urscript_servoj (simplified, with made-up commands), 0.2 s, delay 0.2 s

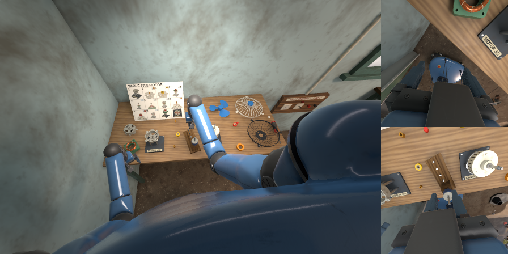R joints -1 17 91 0 -108 18, 535 -210 1016, 0 0 -100, -30 -95 0, 36. L joints 2 4 92 0 -96 12, 460 228 924, 0 0 -100, 24 -97 0, 94. Torso joints 845. Base. Camera 94 -24 1757, 50 -19 -84, -35 -94 0
right: servoj([-0.0113, 0.3019, 1.5904, 0.0020, -1.8936, 0.3144])
right: rq_move(156)
left: servoj([0.0321, 0.0677, 1.6109, 0.0008, -1.6783, 0.2096])
left: rq_move(0)
set_torso([0.845])
set_base([0.000, 0.000, 0.0000])

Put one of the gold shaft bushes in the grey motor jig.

right: servoj([-0.0112, 0.3023, 1.5911, 0.0019, -1.8945, 0.3142])
left: servoj([0.0325, 0.0671, 1.6119, 0.0010, -1.6786, 0.2093])
set_base([0.064, -0.020, 0.0706])
